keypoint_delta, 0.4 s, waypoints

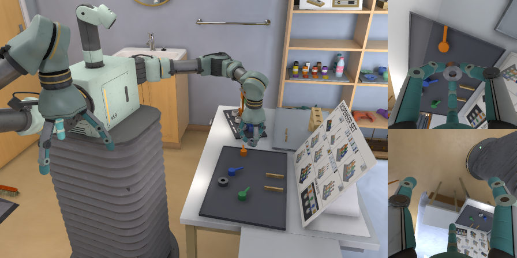R -279 362 600, 0 100 0, 38 0 93, 142, tips 0 -82 147, 71 41 147, -71 41 147. L 218 640 1094, 1 100 0, 83 -1 56, 34, tips 0 25 146, 21 -12 146, -22 -12 146. Base. Camera 1537, -1 47 88, 100 2 0

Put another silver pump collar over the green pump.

R500500500500500499500501499t500500500 L486446604478500499521499498t500488495i484509493m517508493 B500500500
